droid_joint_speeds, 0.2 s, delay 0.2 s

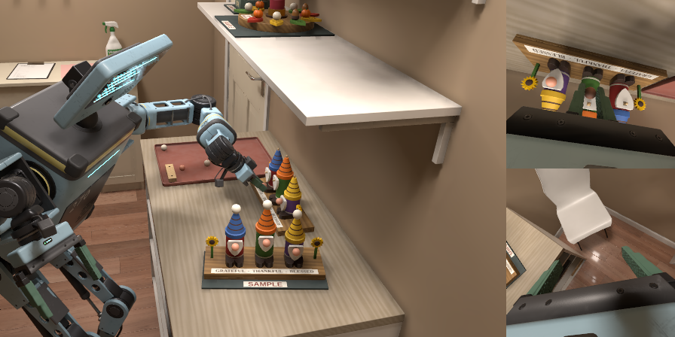R joints 148 101 -80 134 -93 97 -136, 367 -471 267, 55 -14 -82, -25 -97 0, 110. L joints 112 56 -89 122 -140 93 -85, 557 318 95, 61 35 -71, -50 87 1, 21. Torso joints 372. Base. Camera 840 -1062 920, -20 86 -48, 97 25 5

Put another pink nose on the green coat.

[0.00, 0.00, 0.00, 0.00, 0.00, 0.00, 0.00, 0.00, 0.04, 0.06, 0.03, 0.03, 0.00, -0.01, -0.04, 0.89, 0.000, 0.000, 0.000, 0.00]
